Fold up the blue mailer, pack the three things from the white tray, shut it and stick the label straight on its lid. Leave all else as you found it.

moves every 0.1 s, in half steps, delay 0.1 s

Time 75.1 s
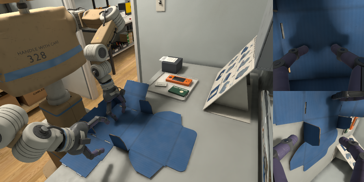C534 R463608344543567561523427564080t500451646i500548646e379535315 L469628395521597486448499415043t500532646i500473645e470531447

R488496489507510512500t500481500i500518500
R479494473514520522500t500474499i500529498
R474494469517524527500t500470492i500535489
R476494473517524527500t500467482i500538481
R476496477517524527500t500474482i500527484
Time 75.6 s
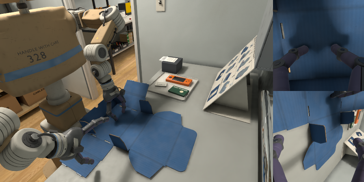C534 R458608337541567562546426550126t500414639i500587639e377535314 L469628395521597486448499415043t500532646i500473645e470531447

R477496479517526527500t500484487 L495510508
R480498487517526527500 L494498506504500502500
R483498492517524527500i500501499 L492486505506498506500
R481500496517524527500 L484476505508496509500
R480504498517524527500 L471474511510498515500i500497500
